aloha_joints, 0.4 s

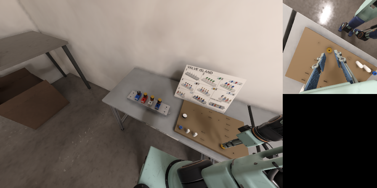R joints 51 26 10 125 -8 30 -75, 319 -260 78, 0 1 -100, -64 77 1, 36. Torso joints 436. Base. Head 24 50. Camera -9 166 694, 59 26 -77, 40 -92 0
[0.897, 0.459, 0.181, 2.176, -0.141, 0.521, -1.310, 0.26, 0.436, 0.000, 0.000, 0.000, 0.413, 0.874]

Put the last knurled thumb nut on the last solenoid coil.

[0.897, 0.468, 0.175, 2.175, -0.152, 0.508, -1.303, 0.26, 0.436, 0.000, 0.000, 0.000, 0.414, 0.874]
